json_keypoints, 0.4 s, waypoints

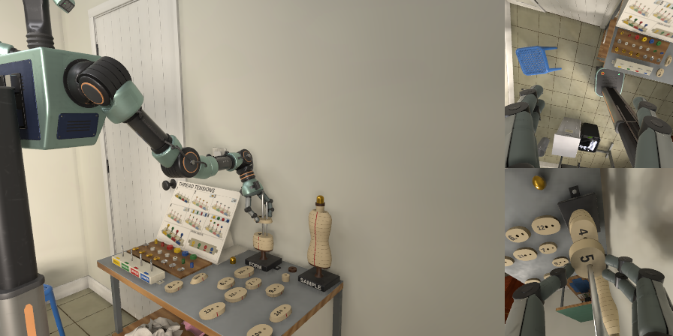R 589 -405 197, -6 -43 -90, 94 -34 10, 41, tips 0 -30 145, 12 31 147, -12 27 146. L 314 327 548, 0 0 -100, 0 -100 0, 126, tips 0 75 145, 12 -74 147, -12 -74 147. Base. Camera -498 -995 591, 85 50 -16, 50 -87 -2
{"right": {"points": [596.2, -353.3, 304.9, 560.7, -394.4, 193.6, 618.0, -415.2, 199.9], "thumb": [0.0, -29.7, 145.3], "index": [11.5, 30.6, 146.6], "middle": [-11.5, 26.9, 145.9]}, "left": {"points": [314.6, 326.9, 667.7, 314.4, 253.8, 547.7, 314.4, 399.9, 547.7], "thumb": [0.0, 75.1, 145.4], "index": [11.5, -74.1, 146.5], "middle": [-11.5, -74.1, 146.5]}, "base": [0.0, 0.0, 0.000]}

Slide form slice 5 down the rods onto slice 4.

{"right": {"points": [595.4, -352.3, 250.4, 567.3, -395.7, 139.6, 611.2, -411.5, 144.6], "thumb": [0.0, -19.6, 143.1], "index": [11.5, 19.9, 144.5], "middle": [-11.5, 21.3, 144.7]}, "left": {"points": [314.2, 327.1, 667.6, 314.0, 254.1, 547.5, 314.0, 400.2, 547.6]}, "base": [0.0, -0.1, 0.000]}
